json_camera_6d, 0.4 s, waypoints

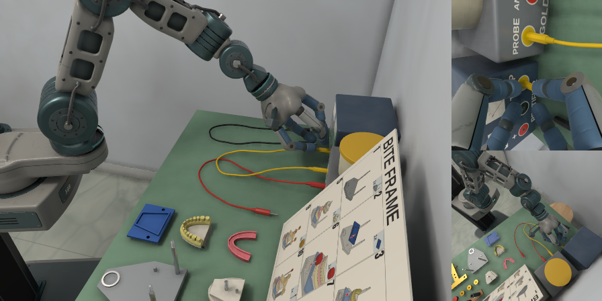R 207 -29 892, 72 62 32, -34 -8 94, 25, tips 0 -22 158, 23 0 157, 0 23 157, -22 0 158. Base. Camera 607, -2 -78 -62
{"arm": {"position": [0.207, -0.029, 0.892], "rotation": [-0.607, 0.780, -0.152, -0.341, -0.082, 0.937], "gripper": 0.025, "thumb": [0.000, -0.022, 0.158], "index": [0.023, 0.000, 0.157], "middle": [0.000, 0.023, 0.157], "ring": [-0.022, 0.000, 0.158]}, "base": [0.000, 0.000, 0.000]}

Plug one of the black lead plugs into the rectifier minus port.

{"arm": {"position": [0.182, -0.078, 0.923], "rotation": [-0.666, 0.716, -0.209, -0.440, -0.150, 0.885], "gripper": 0.025, "thumb": [0.000, -0.021, 0.158], "index": [0.022, 0.000, 0.157], "middle": [0.000, 0.023, 0.157], "ring": [-0.022, 0.000, 0.158]}, "base": [0.000, 0.000, 0.000]}
